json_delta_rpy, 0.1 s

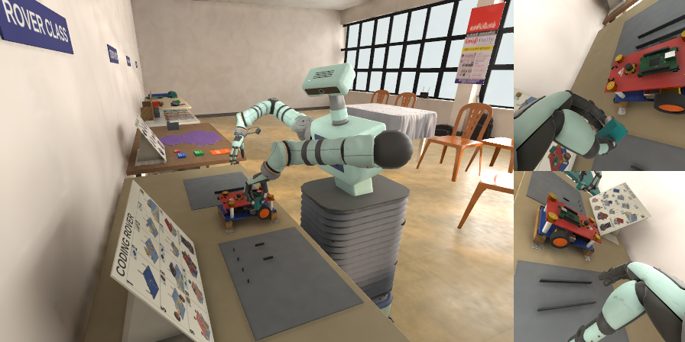R 462 -269 154, 0 0 -100, 70 71 0, 81, tips 13 -11 103, 20 89 104, 5 90 106. L 523 165 148, -1 1 -100, -78 63 2, 18, tips 13 -23 104, 20 -54 105, 6 -54 105. Base. Camera 793 930 560, -31 -88 -35, -94 34 -1

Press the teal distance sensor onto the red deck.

{"left": {"position": {"x": 13.3, "y": -26.6, "z": 0.5}, "rotation": {"roll": 0.2, "pitch": -0.1, "yaw": 6.6}, "grip": 0.04}}
